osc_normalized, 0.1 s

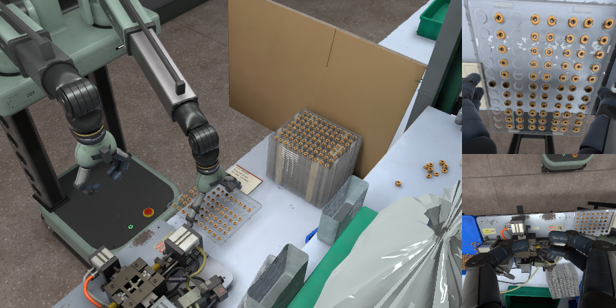R 592 -282 272, 0 0 -100, 0 100 0, 26, tips 0 -22 129, 12 21 131, -12 21 130. L 691 -39 43, 9 2 -100, -1 -100 -2, 126, tips 0 96 131, 12 -92 135, -12 -92 135. Camera 1249 -600 1034, -47 53 -71, 75 66 -1

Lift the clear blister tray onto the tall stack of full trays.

[0.000, 0.000, 0.000, 0.000, 0.000, 0.000, 0.57, 0.000, 0.000, 0.000, 0.000, 0.000, 0.000, 0.000, 0.000, 0.000, 0.011, 0.034, 0.104, 0.000, 0.000, 0.000, -1.00, 0.000, 0.000, 0.000, 0.000, 0.000, 0.000, 0.000, 0.000, 0.000]
